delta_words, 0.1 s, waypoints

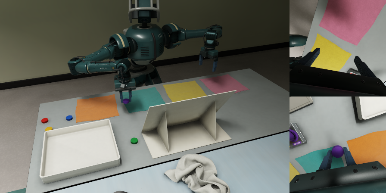R -123 697 1092, -1 100 0, -98 -1 -20, 36. L 395 637 1385, 0 100 1, 52 1 -85, 110. Base. Camera 807, -1 53 85, 100 2 0

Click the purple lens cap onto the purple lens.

R right 28 up 1 near 7 cw 4 tipright 1 close 35 L right 0 cw 1 B500500500
